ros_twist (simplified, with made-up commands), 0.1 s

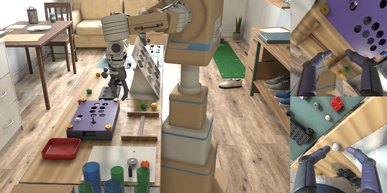R 450 -395 83, 7 16 -99, -91 42 0, 40, tips 0 -28 146, 0 28 147. L 246 368 162, 0 0 -100, 93 -37 0, 32, tips 0 24 146, 0 -24 147. Base. Camera -314 1497 749, 32 -84 -43, -94 -35 -2

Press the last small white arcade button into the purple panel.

right_twist: {linear: {x: 0.051, y: 0.066, z: -0.018}, angular: {x: 0.05, y: -0.01, z: 0.63}}
right_gripper: {position: 0.040}
right_thumb: {thumb_x: 0.000, thumb_y: 0.000, thumb_z: 0.000}
right_index: {index_x: 0.000, index_y: 0.000, index_z: 0.000}
left_twist: {linear: {x: 0.000, y: 0.000, z: 0.000}, angular: {x: 0.00, y: 0.00, z: 0.00}}
left_gripper: {position: 0.032}
left_thumb: {thumb_x: 0.000, thumb_y: 0.000, thumb_z: 0.000}
left_index: {index_x: 0.000, index_y: 0.000, index_z: 0.000}
cmd_vel: {linear: {x: 0.000, y: 0.000}, angular: {z: 0.00}}
